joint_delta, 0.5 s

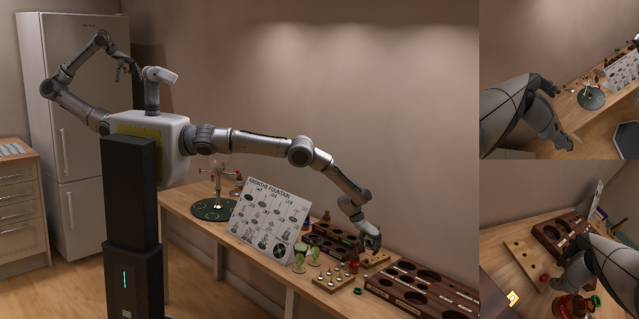R joints 45 85 -116 45 -74 29 -98, 337 -903 883, 0 0 -100, -16 -99 0, 16, tips 15 28 134, 17 73 135, 7 47 80, -11 44 71. L joints 15 106 50 115 138 -95 27, 343 350 1524, -9 -15 -98, -85 53 0, 99, tips 9 6 133, 26 -109 135, 7 -109 135, -11 -44 72. Torso joints 851. Base. Camera -1350 -1042 1782, 87 39 -30, 42 -91 3

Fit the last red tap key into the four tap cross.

R498481495486493505520501t500500500i500500500m500500500r500500500 L500501499500500501499501t500501500i500500500m500500500r500500500 B500500500
